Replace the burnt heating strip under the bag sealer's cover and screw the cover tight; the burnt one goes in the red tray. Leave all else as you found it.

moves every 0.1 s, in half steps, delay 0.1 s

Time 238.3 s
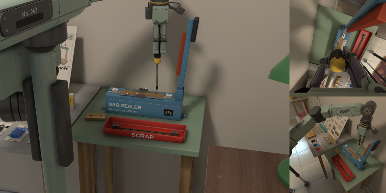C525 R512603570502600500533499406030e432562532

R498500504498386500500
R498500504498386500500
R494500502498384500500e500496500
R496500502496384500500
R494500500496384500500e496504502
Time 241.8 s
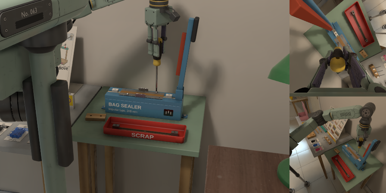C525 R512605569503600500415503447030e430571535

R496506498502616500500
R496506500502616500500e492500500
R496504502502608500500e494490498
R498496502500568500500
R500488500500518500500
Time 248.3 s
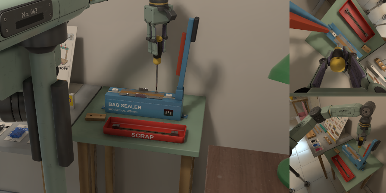C525 R512604569503600500431502428030e430564533

R502498504498382500500
R500500504496386500500
R500500504496386500500
R498500506498382500500
R498498506498386502500e504494498
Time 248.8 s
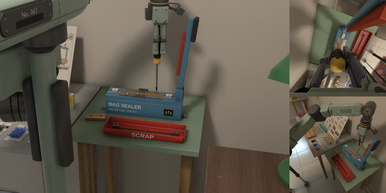C525 R512604571502600500533499405030e431559531

R498498504498386500500e502504502
R498502504498384500500
R496500502498384500500e498504502
R496498500496386500500
R494500500496382500500e498496500
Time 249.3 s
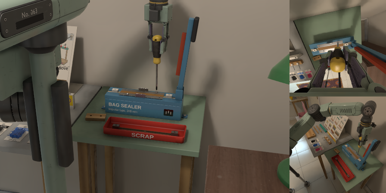C525 R511604571502600499599498484030e431560531

R494500500498384500500
R496500498498386500500e494508504
R496498498496386500500
R496500498496384502500e496508504
R498500496498392502500
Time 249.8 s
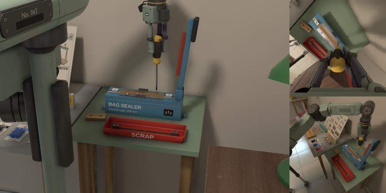C525 R510603571502600499560499580030e429560531

R500500496498434500500e496502500
hold
R500500500500496500500
hold
R500500500
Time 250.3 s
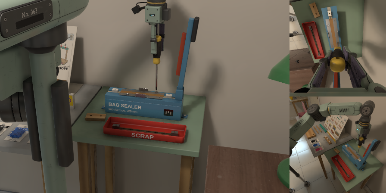C525 R510604570502600499534500594030e429560531

hold
R500510502
R500518500500508500500
R500514502500548500500
R502504504502592500500
R504504504502612500500
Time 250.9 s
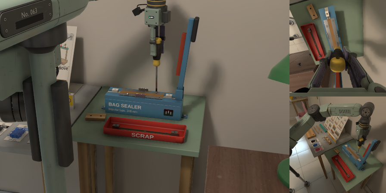C525 R510605571503600499555499584030e429563532

R504504502502618500500
R504506502502616500500
R504506502502616500500
R504506500502614500500
R504506500502616500500
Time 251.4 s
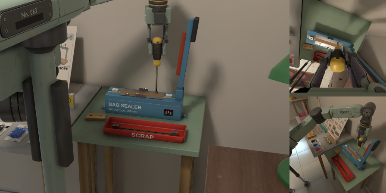C525 R511605571502600500600498491030e431567534

R504506498502618500500
R504504498502616500500
R502504496502616500500
R502504496502616500500
R500504496502618500500
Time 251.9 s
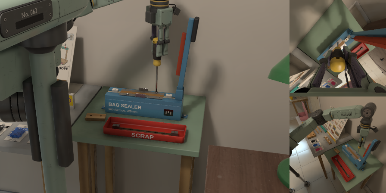C525 R512605570502600500539500408030e432571536

R500506496502618500500e496498500
R500506496502616500500
R498506496502618500500
R498506498502618500500
R496506498502618500500e490494498
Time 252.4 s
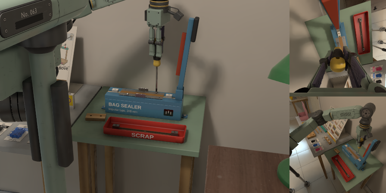C525 R512606569502600501437502422030e431572536

R496506498502618500500
R496506500502616500500
R496506500502618500500
R496504502502610500500e492492498
R498496500502570500500
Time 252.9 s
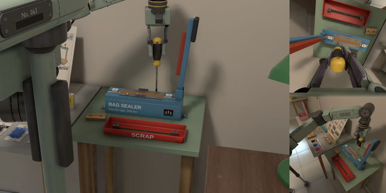C525 R511606569503600500402503519030e429571536

R500488500500518500500
R502486500500458500500
R504490500498408500500
R504498500498390500500
R504500500496384500500
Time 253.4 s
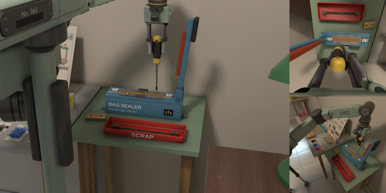C525 R511604569503600500400503494030e430567534

R504498502496384500500
R504498502498386500500
R502500504498386500500
R502500504498384500500
R500500506498386500500
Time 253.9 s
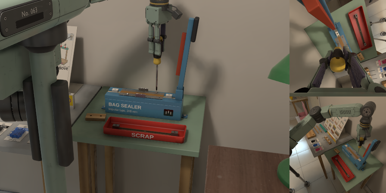C525 R512604570502600500458501409030e431563533

R500498504498384500500
R498500504496386500500
R498498504496384500500e504492496
R498500504498386500500e502506502
R498500504498384502500
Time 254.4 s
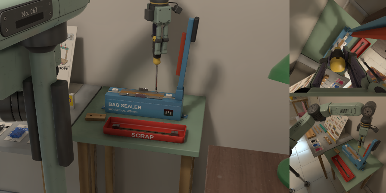C525 R512604571502600499561498420030e431560531

R496500502498384500500e502498502
R496498502498384500500e496502502
R494500500496384500500
R494500500496384500500e494494498
R496500498498386500500e494508504
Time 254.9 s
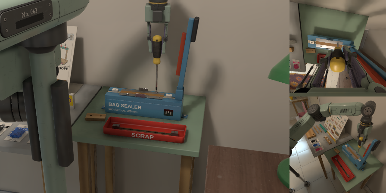C525 R511604571502600499599498516030e430559531

R496500498498382502500e492508502
R496500498496384502500
R498498496496392500500e496502502
R500498498498434500500
R500500500500474500500
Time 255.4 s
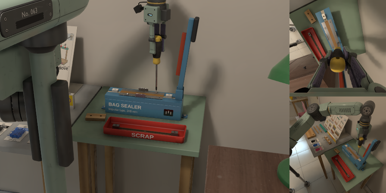C525 R510604571503600499538500592030e429560531

hold
hold
R500510500
R500518500500508500500
R500514502500548500500
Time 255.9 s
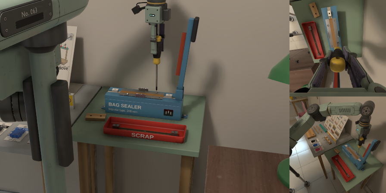C525 R510605571503600499534500594030e429561532

R502504502502592500500
R504504504502612500500
R504504502502614500500
R504504502502618500500
R504504500502618500500
